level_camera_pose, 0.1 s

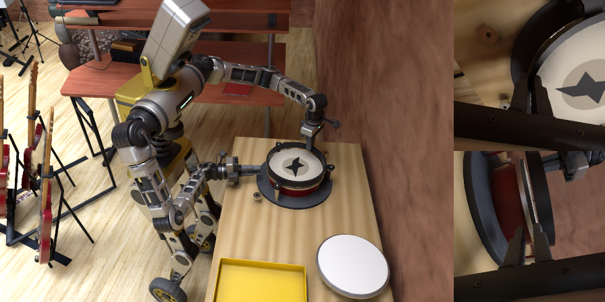R 87 993 1017, 100 0 2, 0 -100 0, 13. L 301 954 1106, 0 100 0, -61 0 -79, 7. Base. Camera 1060, -2 66 75, 100 3 0
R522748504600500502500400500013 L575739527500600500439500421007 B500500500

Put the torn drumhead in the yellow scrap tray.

L575734527500600500439500421000
